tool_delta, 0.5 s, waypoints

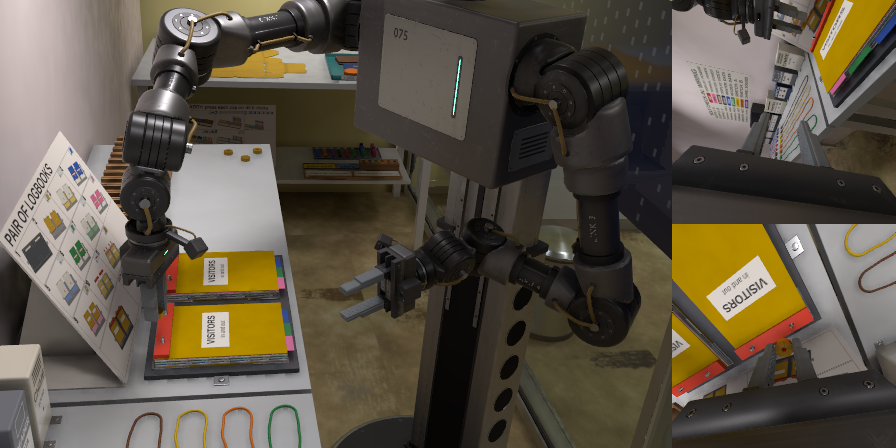R -256 677 998, 1 100 1, -19 1 -98, 24. L 52 648 995, -82 10 -57, 8 100 5, 40. Base. Camera 1616, 2 46 89, 100 -5 0

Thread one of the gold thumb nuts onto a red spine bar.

R504516512499500496488 L500500500500500500500 B500500500
